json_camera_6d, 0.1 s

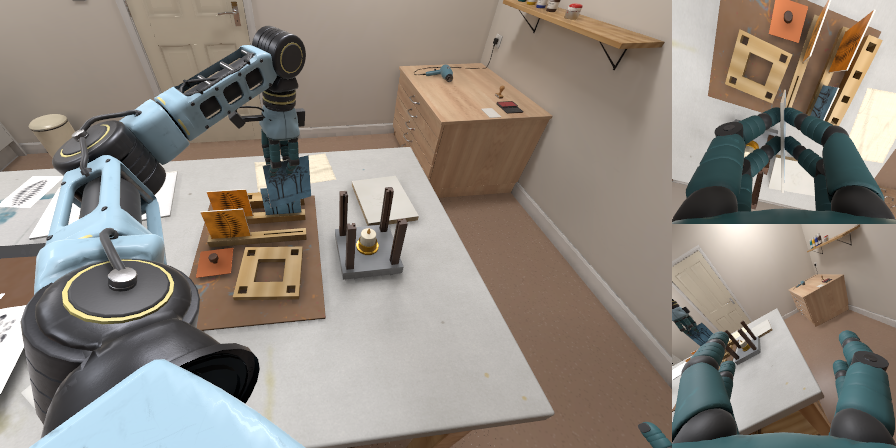R 383 222 310, 2 -58 81, 90 37 24, 112, tips 19 -66 131, 19 66 131, -19 66 131, -19 -66 131. L -119 -119 654, -11 74 66, -40 -65 65, 0, tips 19 5 130, 19 -8 130, -19 -7 131, -19 6 131. Base. Head 45 45. Camera 622, 0 -71 -70
{"right": {"position": [0.383, 0.222, 0.310], "rotation": [0.437, -0.726, -0.531, 0.899, 0.368, 0.238], "gripper": 0.112, "thumb": [0.019, -0.066, 0.131], "index": [0.019, 0.066, 0.131], "middle": [-0.019, 0.066, 0.131], "ring": [-0.019, -0.066, 0.131]}, "left": {"position": [-0.119, -0.119, 0.654], "rotation": [-0.908, 0.194, -0.372, -0.404, -0.645, 0.649], "gripper": 0.000, "thumb": [0.019, 0.005, 0.130], "index": [0.019, -0.008, 0.130], "middle": [-0.019, -0.007, 0.131], "ring": [-0.019, 0.006, 0.131]}, "base": [0.000, 0.000, 0.000], "head": [0.780, 0.779]}

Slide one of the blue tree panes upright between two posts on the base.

{"right": {"position": [0.383, 0.222, 0.310], "rotation": [0.437, -0.725, -0.532, 0.899, 0.367, 0.239], "gripper": 0.112, "thumb": [0.019, -0.066, 0.131], "index": [0.019, 0.066, 0.131], "middle": [-0.019, 0.066, 0.131], "ring": [-0.019, -0.066, 0.131]}, "left": {"position": [-0.070, -0.135, 0.609], "rotation": [-0.643, 0.451, -0.619, -0.762, -0.450, 0.465], "gripper": 0.000, "thumb": [0.019, -0.015, 0.117], "index": [0.019, 0.023, 0.108], "middle": [-0.019, 0.026, 0.107], "ring": [-0.019, -0.025, 0.108]}, "base": [0.000, 0.000, 0.000], "head": [0.779, 0.779]}
